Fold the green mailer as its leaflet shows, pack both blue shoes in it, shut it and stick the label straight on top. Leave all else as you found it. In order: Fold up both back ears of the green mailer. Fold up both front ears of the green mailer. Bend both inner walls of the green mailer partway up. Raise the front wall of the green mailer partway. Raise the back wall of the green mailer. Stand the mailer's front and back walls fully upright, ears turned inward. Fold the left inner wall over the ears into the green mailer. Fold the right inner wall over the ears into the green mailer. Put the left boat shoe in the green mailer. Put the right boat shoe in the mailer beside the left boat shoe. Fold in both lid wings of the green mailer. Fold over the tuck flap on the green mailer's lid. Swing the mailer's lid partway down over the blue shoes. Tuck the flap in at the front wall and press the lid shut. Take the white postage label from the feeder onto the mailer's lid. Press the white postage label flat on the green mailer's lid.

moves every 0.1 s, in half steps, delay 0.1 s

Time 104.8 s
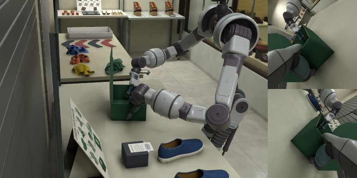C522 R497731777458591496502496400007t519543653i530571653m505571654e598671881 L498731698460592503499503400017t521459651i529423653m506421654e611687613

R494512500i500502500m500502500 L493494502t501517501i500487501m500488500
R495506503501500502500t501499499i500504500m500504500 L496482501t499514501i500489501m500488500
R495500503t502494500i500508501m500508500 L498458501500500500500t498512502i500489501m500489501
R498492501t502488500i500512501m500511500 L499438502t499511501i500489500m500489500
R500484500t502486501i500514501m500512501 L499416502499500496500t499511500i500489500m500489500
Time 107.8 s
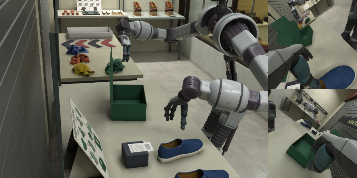C522 R490669804495598480516481403043t521526653i530590654m505589655e582646888 L561697617498600493543494410097t521501653i529384655m505384654e679652586

R491462535498494487500 L548532439499488489500
R492470527499496491500 L522546475498494493500
R493484515500498494500 L504544499
R496496507
hold
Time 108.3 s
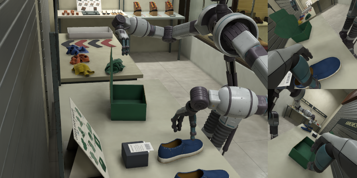C522 R489661811504597478518477404043t521526653i530590654m505589655e577643886 L569706608504600492548491413097t521501653i529384655m505384654e687655591

hold
hold
L500502500
hold
R500500500 L498504499
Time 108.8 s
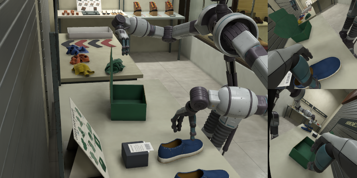C522 R489661811504597478518478404043t521526653i530590654m505589655e577643886 L569706608504600492548491413097t521501653i529384655m505384654e687655591

hold
hold
hold
L496518501500492500500t500498500i500502500m500502500
L489536503500486500500t500496500i500505500m500505500
L489546503500486500500t500496500
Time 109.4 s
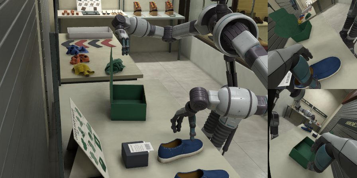C522 R489661811504597478518478404043t521526653i530590654m505589655e577643886 L569707608504600492550491414096t521501653i529384655m505384654e687655591

L491544501500490500500t500496500i500505500m500505500
L496546501t500496500i500505500m500505500
L500548500t500496500i500505500m500505500
L501546498t500496500i500505500m500505500
L502540501t500496500i500505500m500505500
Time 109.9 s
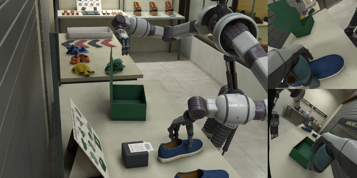C522 R489661811504597478518478404043t521526653i530590654m505589655e577643886 L567720608505600493556491418082t521494653i529392655m506392654e687659593

L500524500t500496500i500505500m501500500
L500510500t500496500i500505500m500499500
Lt500496500i501500500
Lt500496500
Lt500496500i500498500
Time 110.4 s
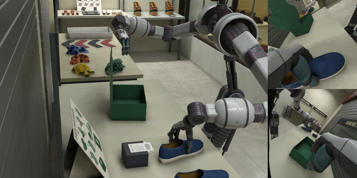C522 R489661811504597478518478404043t521526653i530590654m505589655e577643886 L567725608505600493556491418073t521489653i530398655m506393654e687661594

Lt500489500i500509500m500504500
Lt501477497i499518498m500509499
Lt502467494i500524496m500512498
hold
Lt503466493i500526496m500512498
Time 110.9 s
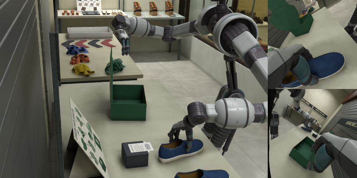C522 R489661811504597478518478404043t521526653i530590654m505589655e577643886 L567725608505600493556491418063t521483653i530400654m506397654e687661594

Lt503466493i499526496m500513498
hold
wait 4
L500498500
L500496500
hold
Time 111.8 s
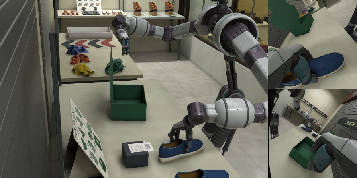C522 R489661811504597478518478404043t521526653i530590654m505589655e577643886 L567725608505600492556491418056t521479653i529404654m505402654e687661594

hold
hold
L500466500
L500430500
L499402504500498500500
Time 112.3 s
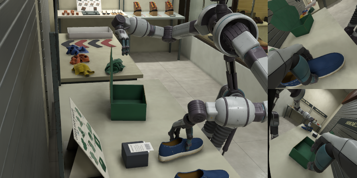C522 R489661811504597478518478404043t521526653i530590654m505589655e577643886 L567720608505600492556491418056t521479653i529404654m505402654e687660594

L496398513502496501500
L483408537502490501500
L469428562504486501500e479492485
Re499494504 L458454583505480504500e472498487
L454472595505478504500
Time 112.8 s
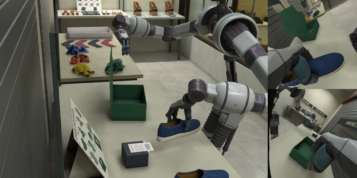C522 R489661811504597478518478404043t521526653i530590654m505589655e577643886 L563698617504600494563493422056t521479653i529404654m505402654e685656590

L454482597505476506500
L451484598505476506500
L451484598505476506500
L451484600505478506500
L451484600505478504500e425522494
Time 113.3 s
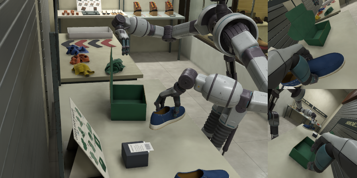C522 R489661811504598478518478404043t521526653i530590654m505589655e577642887 L550694643502600498578497438056t521479653i529404654m505402654e674657587

L451484600503478503500e411512490
L456484591501478502500e407514495
L459484581501480502500e411534511
L461490580502482501500e411560531
L461488580502482499500e404572548
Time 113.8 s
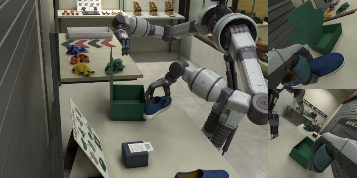C522 R489661811504598478518478404043t521526653i530590654m505589655e577642887 L539690666501600499589498454056t521479653i529404654m505402654e651661585

L460486582501482498500e400576560
L457490587501480498500e389580575
L452488596499478498500t501468493m501509499e376578590
L450490602497478495500e370570605
L450488604498478493500e369546600
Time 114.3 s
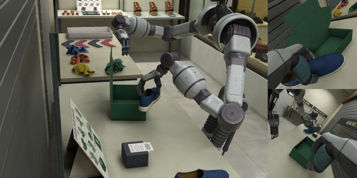C522 R489661811504598478518478404043t521526653i530590654m505589655e577642887 L528688688504600499596495471056t521479653i529404654m506402654e623681602

L450492602499476491500e374530598
L451496598499476491500
L449498599498478491500
L451498600498478491500
L455504601499480491500
